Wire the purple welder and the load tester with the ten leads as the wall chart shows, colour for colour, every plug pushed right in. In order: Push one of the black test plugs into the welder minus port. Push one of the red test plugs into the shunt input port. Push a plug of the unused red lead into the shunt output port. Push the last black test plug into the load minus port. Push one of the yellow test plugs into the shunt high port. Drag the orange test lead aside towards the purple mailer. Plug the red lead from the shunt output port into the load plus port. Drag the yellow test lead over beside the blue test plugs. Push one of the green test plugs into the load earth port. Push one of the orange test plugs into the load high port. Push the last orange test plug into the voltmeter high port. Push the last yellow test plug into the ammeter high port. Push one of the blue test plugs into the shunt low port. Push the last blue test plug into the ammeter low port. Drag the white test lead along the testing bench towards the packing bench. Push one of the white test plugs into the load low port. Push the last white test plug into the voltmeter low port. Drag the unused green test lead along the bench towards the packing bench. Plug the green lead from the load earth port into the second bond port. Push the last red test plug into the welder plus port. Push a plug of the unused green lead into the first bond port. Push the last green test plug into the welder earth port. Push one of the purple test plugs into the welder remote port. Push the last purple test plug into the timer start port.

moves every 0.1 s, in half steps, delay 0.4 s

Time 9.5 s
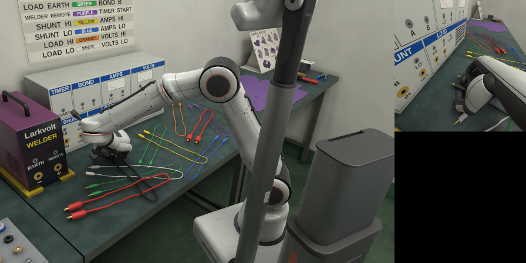C530 R424679506461588527558501581016t524540655i524594656m509562606r486557594l469556585e522573445

R504516501
R507516503i499500502
hold
Ri498502504
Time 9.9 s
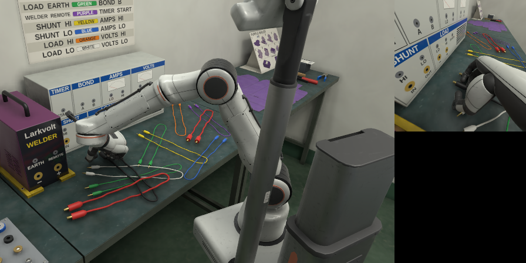C530 R421679502461588528558500581016t524540655i525593655m509562606r486557594l469556585e520574444

Ri498503504
Ri498504505
R504516499
R504520499i498505505
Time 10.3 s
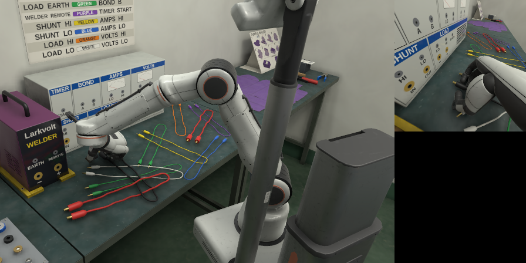C530 R422679503461588528558500581015t524540655i525591654m509562606r486557594l469556585e520574444

R504524499i498505505
R502498500500500500500i498506506
hold
Ri500499500
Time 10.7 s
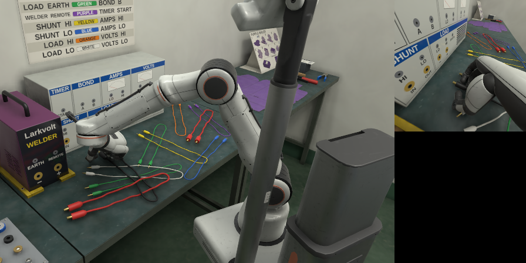C530 R422679503461588528558500581015t524540655i525591654m509562606r486557594l469556585e520574444

Ri501497497
Ri501496496
hold
hold
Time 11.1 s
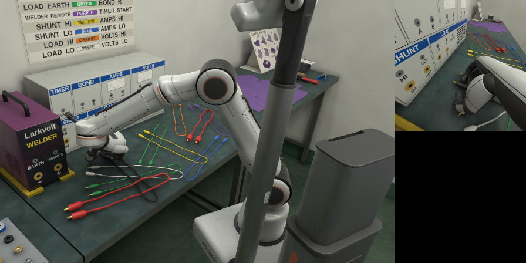C530 R422679503461588528558499582018t524540655i523597660m509562606r486557594l469556585e520574444

R504498499498500498500
Rt500501500i500497500
R504498499t500504500i500495500
hold
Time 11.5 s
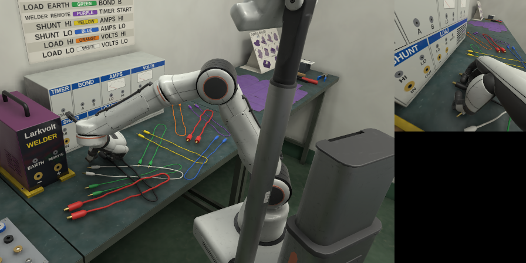C530 R422679503461588528558500581016t524540655i524594656m509562606r486557594l469556585e520574444

Rt500504500i500501500
hold
Rt500502500
Rt500502500
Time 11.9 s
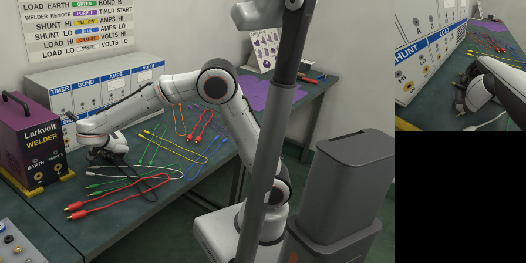C530 R422679503461588527558500581013t524542655i524591657m509562606r486557594l469556585e520574444

Rt500503500
Rt500503500
hold
Rt500502500
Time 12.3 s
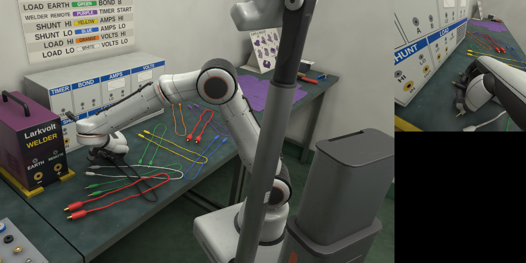C530 R422679503461588527558500581011t524545655i524593657m509562606r486557594l469556585e520574444

hold
Rt500502500
hold
Rt500502500
hold
Rt500502500
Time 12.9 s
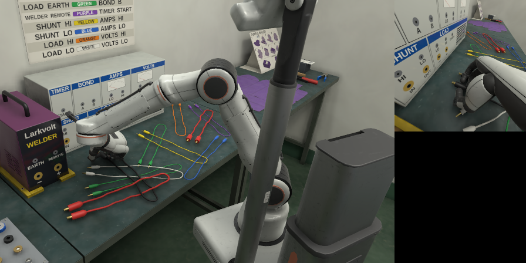C530 R422679503461588527558500581007t525549655i524593657m509562606r486557594l469556585e520574444

hold
Rt500502500
Rt500502499
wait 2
Rt500501500
hold
Rt500499499i500497499m500500499r500500499l501500499
Rt501507496i502489496m500500496r500501497l501500497
Rt499501500i500495500m499500500r499500500l501500500
Ri499502501m500500501r500500501l500500501
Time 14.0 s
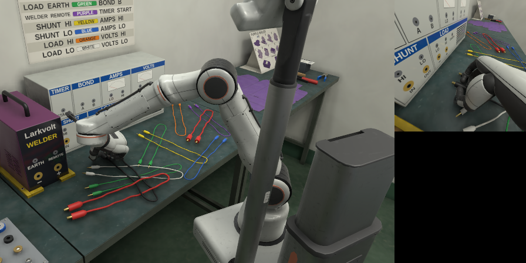C530 R422679503461588527558500581002t525554655i524593657m509562606r486557594l469556585e520574444

Rt499498502i499506502
Rt500500501
Rt500502500
Rt500503500
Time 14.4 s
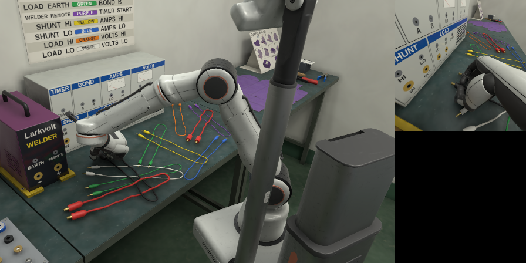C530 R422679503461588527558500581000t525557653i525586655m508562604r486557593l470556584e520574444

Rt500503500
hold
Rt500499499i500497499
Rt502508494i502488495m500500497r500500497l501500497
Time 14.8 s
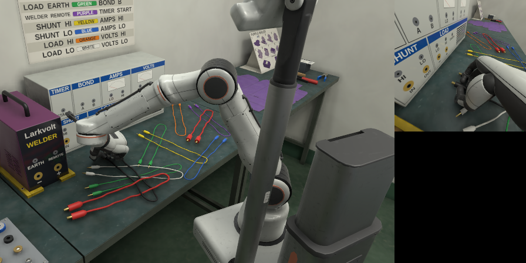C530 R422679503461588527558500581000t524556654i525592657m509562605r486557594l470556585e520574444

Rt503517489i504480490m500500495r500500496l501500496
Rt503517490i503482491r500500496
Rt502513494i502488495m500500495r500500496l501501496
Rt502513494i502487495m500500496r500500496l501501496
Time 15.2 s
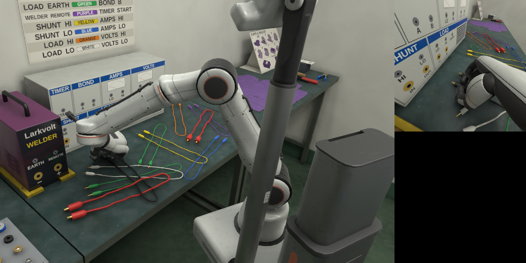C530 R422679503461588527558500581000t524558654i525590656m509562605r486557594l470556585e520574444

Rt499494505i499501505m500500506r500500505l500500504
Ri500500504l500499506
R502500500i500499503
Ri500497501
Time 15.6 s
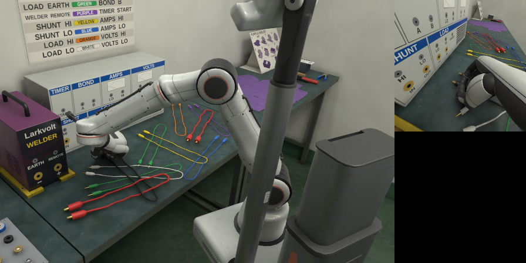C530 R422679503461588527558500581000t526566650i526581653m509562599r486557589l470556580e520574444

Ri500496501
R502502500i500496501
R502500500i500496501
Rt500503498i500498499m500500498r500500498l500500498
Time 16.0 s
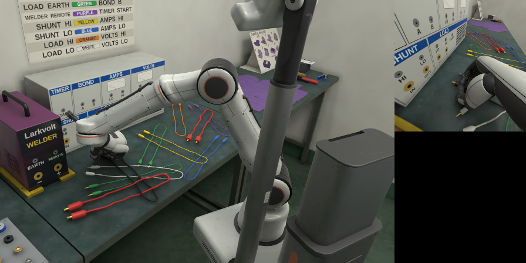C530 R422679503461588527558500581000t525560654i526579656m509562605r486557594l470555585e520574444

Rt500503499i500499499m500500496r500500496l500500496
Rt500504499i500499499m500500495r500500496
Rt500503499m500500495r500500496l501501497
Rm500500496r499501497l501501497
